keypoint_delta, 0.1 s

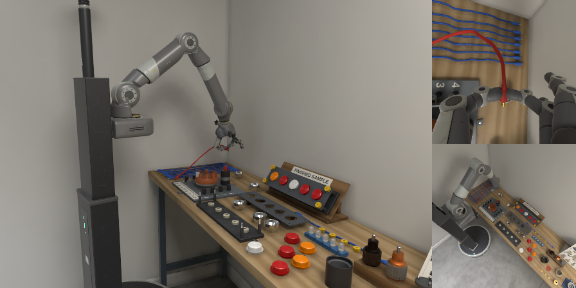R 64 393 1952, 8 89 44, 87 -28 41, 6, tips 0 -15 157, 30 91 177, 0 14 160, -30 91 178. Base. Camera 558, 0 18 98, 100 -1 0

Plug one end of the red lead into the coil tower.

R497502475507480534500485521t500509495i500500500m500484491r500502499 B500500500
